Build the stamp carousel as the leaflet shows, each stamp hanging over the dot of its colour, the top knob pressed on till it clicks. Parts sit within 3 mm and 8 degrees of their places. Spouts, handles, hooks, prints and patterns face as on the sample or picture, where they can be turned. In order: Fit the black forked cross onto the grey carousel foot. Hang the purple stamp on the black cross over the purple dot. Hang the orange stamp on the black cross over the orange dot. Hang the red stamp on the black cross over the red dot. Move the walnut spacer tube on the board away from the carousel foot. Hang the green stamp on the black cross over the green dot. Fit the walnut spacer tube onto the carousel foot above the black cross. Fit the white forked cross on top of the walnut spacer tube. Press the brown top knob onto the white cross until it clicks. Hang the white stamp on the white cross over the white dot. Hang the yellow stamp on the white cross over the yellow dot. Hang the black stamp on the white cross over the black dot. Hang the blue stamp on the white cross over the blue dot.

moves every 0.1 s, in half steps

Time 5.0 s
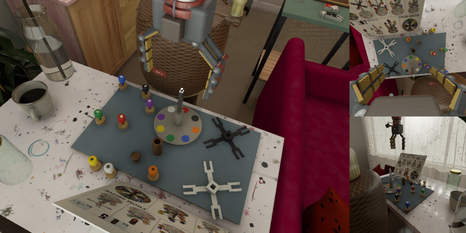C553 R507586342500600500411500545132e511455427

R498496504500500500460
R504502504500500500460
R512512505500500500460
R527532510500504500500
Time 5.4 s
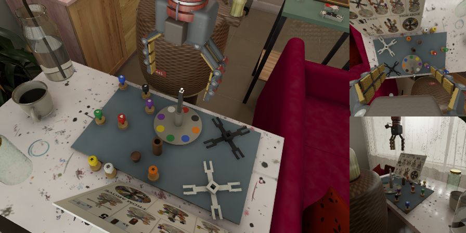C553 R509588342500600500411500545125e511455427

R543550515500508500460
R559568520500514500460
R570580522498522500460
R574588523498530498460
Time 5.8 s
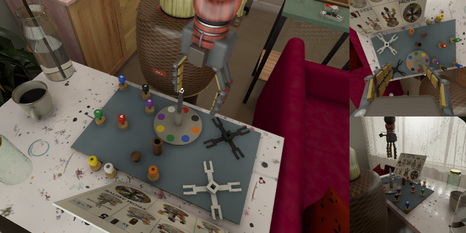C553 R522603346499600500417499556091e515458421

R574588523498536498460
R572586522500540498460
R570588524500542498463
R570588524498540498500
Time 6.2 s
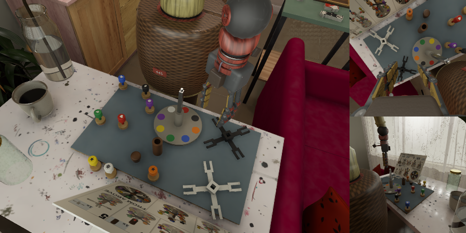C553 R537623351499600500437499578057e523466410

R570590526498538498500
R566588524498534498500
R562586524498528498500
R553574521498520498500
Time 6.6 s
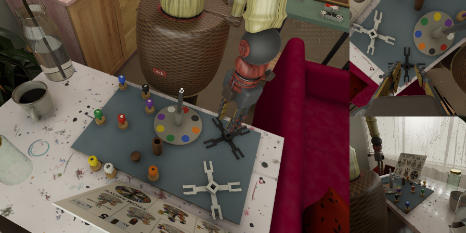C553 R550642355499600500456500590042e534476399

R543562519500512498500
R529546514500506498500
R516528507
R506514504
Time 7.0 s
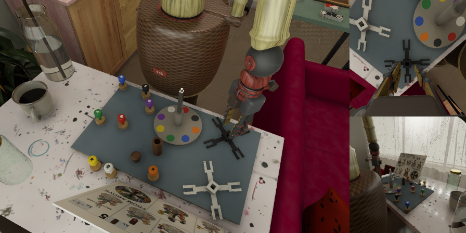C553 R556651357500600500459500591042e541484394

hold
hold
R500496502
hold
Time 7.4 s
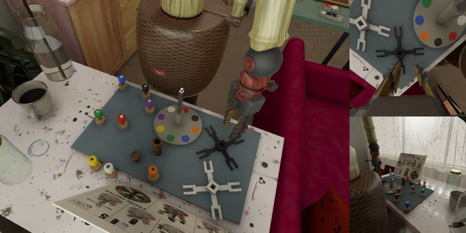C553 R556651358500600500459500591042e541485393

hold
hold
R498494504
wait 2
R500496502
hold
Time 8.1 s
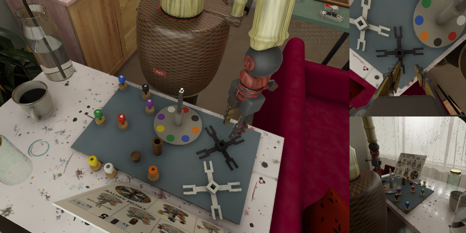C553 R556651358500600500459500591042e541484393

R498496500
R489498491
R481498477
R470502462498498500500
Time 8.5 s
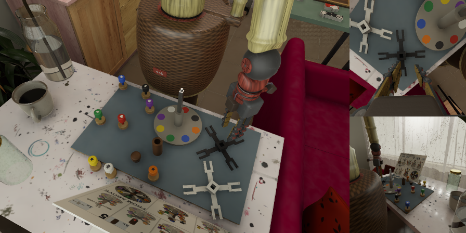C553 R554651354500600500459500591042e539485392

R465504456
R474508468500498500500
R487510481
R494506494
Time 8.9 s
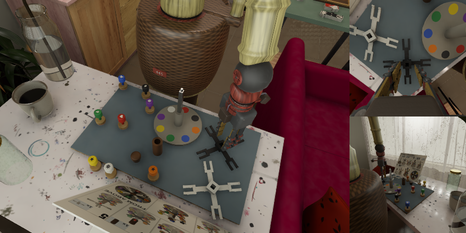C553 R549654348500600500458500591042e536488387

hold
hold
hold
R500504502
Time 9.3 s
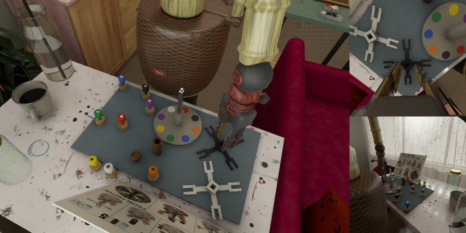C553 R549654348500600500458500591042e536488387

R500514500498500500500
R500524502
R500526504
R498522504
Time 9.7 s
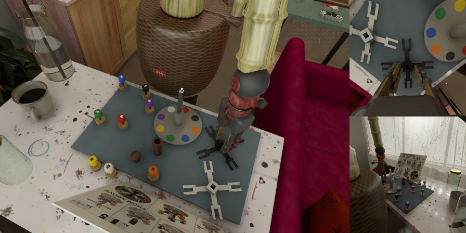C553 R549659347500600499458501591042e537492385

R498512502
R498504502
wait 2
R500496502500500500482
hold
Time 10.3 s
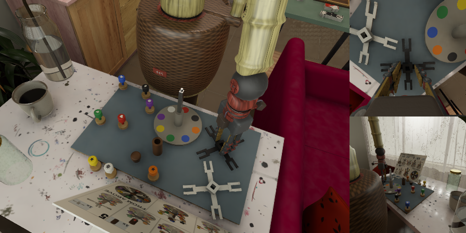C553 R549660347500600499458501591042e537493384

hold
hold
hold
hold
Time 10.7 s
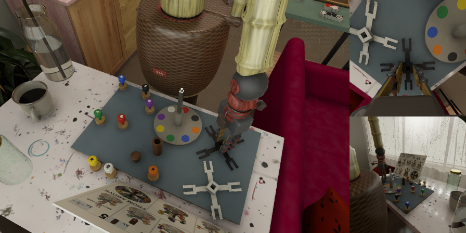C553 R549660347500600499458501591030e537493384

hold
hold
hold
R498496502500500500490
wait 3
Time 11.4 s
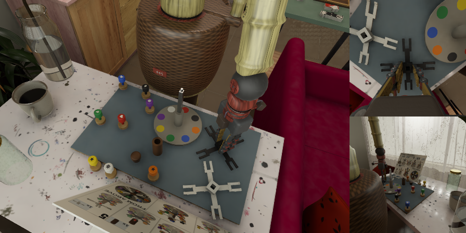C553 R549660347500600499458501591030e537493383

hold
hold
R500482502
R500464502
R498434502
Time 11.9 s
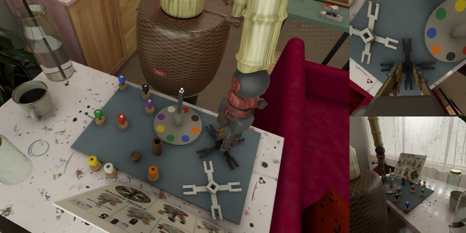C553 R549657347500600499458501591029e537491385

R496408504500498500500
R492384504500490500500
R486372505500480500500
R476370508502468500500
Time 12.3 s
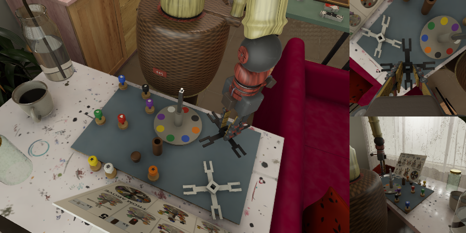C553 R547636348500600498452502587029e532475399

R467376510502460500500
R453388519502454502500
R442402530500452502500
R430424540500454502500
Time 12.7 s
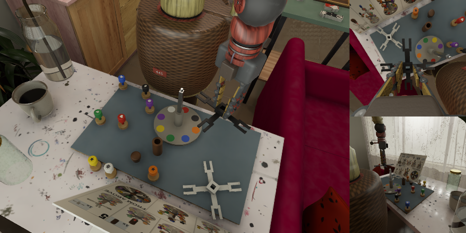C553 R538613351501600498427502568029e523462417

R423446551500458500500
R417472557502462502500
R416492561502466502500
R423510557500476502500
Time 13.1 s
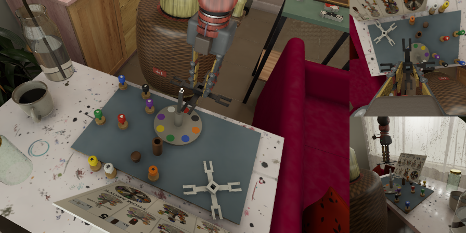C553 R524606360501600498412502548029e515457430

R439518548500484502500
R460518535
R477514521
R491508511
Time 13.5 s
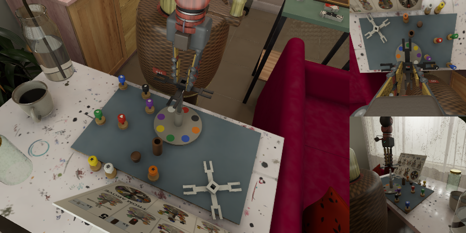C553 R513610368501600498408501539029e512457432

R496502506
hold
hold
hold
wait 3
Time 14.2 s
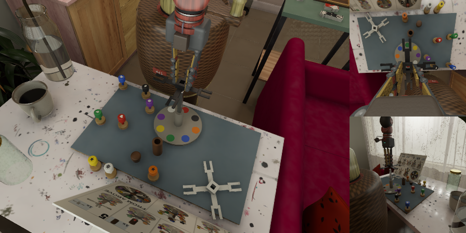C553 R512610369500600499408501539029e512457432

R498508502
R498518502
R500526502
R500526502498498500500
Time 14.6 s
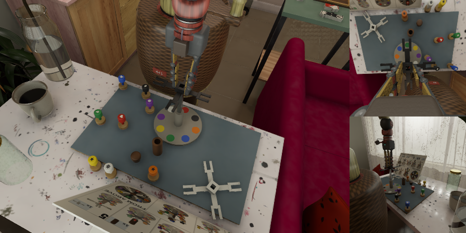C553 R512615369500600499408501539029e512458428

R500524504
R498518504e498508472
R498510502e499506478
Re499504488
